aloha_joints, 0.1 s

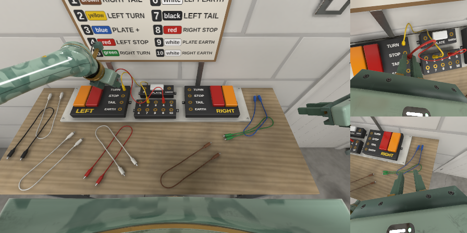R joints 37 102 -59 126 85 -31 16, 388 -404 212, 56 25 -79, 42 -91 1, 26. L joints 68 48 -78 95 78 -70 48, 560 240 142, 43 -15 -89, -37 -93 -2, 11. Torso joints 431. Base. Head 0 57. Camera 107 0 605, 54 0 -84, 0 -100 0
[1.180, 0.843, -1.366, 1.653, 1.360, -1.223, 0.832, 0.10, 0.641, 1.787, -1.025, 2.199, 1.489, -0.535, 0.276, 0.24, 0.431, 0.000, 0.000, 0.000, 0.002, 1.000]

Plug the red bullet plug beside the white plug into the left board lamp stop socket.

[1.065, 0.838, -1.342, 1.586, 1.173, -1.000, 0.786, 0.00, 0.641, 1.787, -1.026, 2.199, 1.490, -0.534, 0.275, 0.24, 0.431, 0.000, 0.000, 0.000, 0.001, 1.000]
